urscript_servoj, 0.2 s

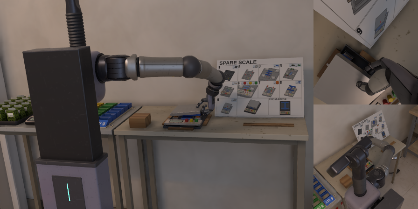R joints 82 72 76 64 124 70 -95, 487 -386 47, 20 86 -47, -11 -46 -88, 12, tips 12 21 103, 19 47 104, 5 45 102, -8 36 47. Torso joints 766. Base. Camera -1246 -755 550, 92 31 -25, 30 -95 -8
servoj([1.4311, 1.2487, 1.3243, 1.1087, 2.1634, 1.2169, -1.6544])
rq_move(217)
set_thumb([0.012, 0.021, 0.103])
set_index([0.019, 0.047, 0.104])
set_middle([0.005, 0.045, 0.102])
set_ring([-0.008, 0.036, 0.047])
set_torso([0.766])
set_base([0.000, 0.000, 0.0000])

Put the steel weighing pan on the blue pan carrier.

servoj([1.5075, 1.2579, 1.2753, 1.2213, 1.9591, 1.1935, -1.4852])
rq_move(137)
set_thumb([0.013, 0.012, 0.104])
set_index([0.020, 0.064, 0.105])
set_middle([0.005, 0.060, 0.105])
set_ring([-0.008, 0.034, 0.053])
